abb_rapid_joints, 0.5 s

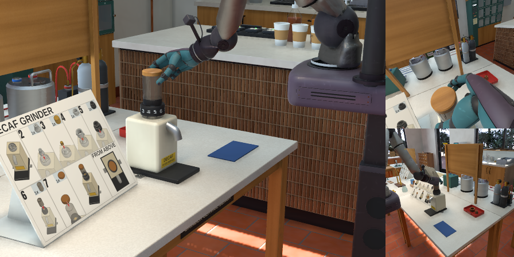R joints -36 41 -35 128 -8 -42 91, 562 69 288, 53 55 -65, 72 -69 0, 79, tips 15 0 125, 24 94 126, 6 94 125, -10 41 62, -21 39 58. Torso joints 846. Base. Camera -216 1616 675, 37 -88 -30, -92 -39 1
MoveAbsJ [-36.1,41.5,-34.6,127.7,-7.9,-42.4,91.2], vmax, fine, tool0;
g_MoveTo 79.1;
Set_thumb [15.2,-0.1,124.7];
Set_index [23.9,94.1,126.0];
Set_middle [6.4,94.0,125.5];
Set_ring [-9.7,41.0,61.8];
Set_little [-21.4,39.4,57.5];
Set_torso [846.0];
Set_base [0.0,0.0,0.0];

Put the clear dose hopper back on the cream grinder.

MoveAbsJ [-33.1,23.9,-41.2,136.6,-22.6,-38.2,90.7], vmax, fine, tool0;
g_MoveTo 96.0;
Set_thumb [15.1,-12.0,122.7];
Set_index [23.8,105.8,123.9];
Set_middle [6.4,106.0,125.5];
Set_ring [-9.7,40.8,65.4];
Set_little [-21.4,39.4,59.3];
Set_base [0.0,-0.1,0.0];
